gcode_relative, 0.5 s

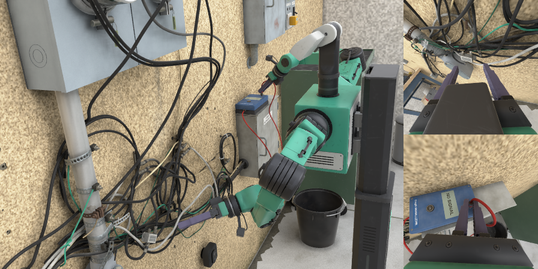R 468 -566 999, 67 -27 -69, -38 -92 -1, 9. L 384 404 857, 78 58 -24, 38 -73 -57, 60. Camera -192 1306 1550, 44 -82 -36, -89 -45 -8

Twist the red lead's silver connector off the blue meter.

T1 G91 G1 X0.4 Y-0.2 Z-0.2 A-0.1 B-0.1 C34.2 S6.5
T2 G91 G1 X0.2 Y-0.6 Z0.2
